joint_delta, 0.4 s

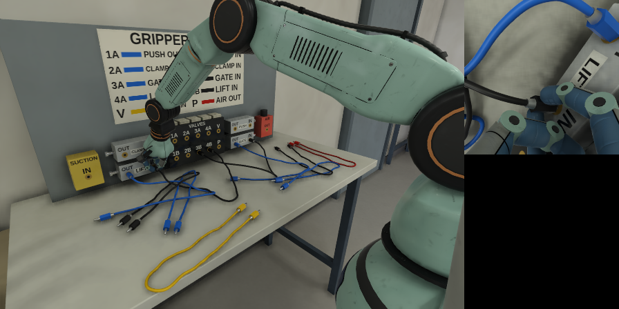R joints -10 55 67 -12 25 19, 714 113 50, 44 1 -90, 90 0 44, 19, tips 0 27 99, 13 0 142, -12 -1 141. Torso joints 281. Base. Camera -57 398 413, 72 -59 -37, -63 -77 -1

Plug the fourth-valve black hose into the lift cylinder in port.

R500501498500501500509i506504499m494504499 B500500500
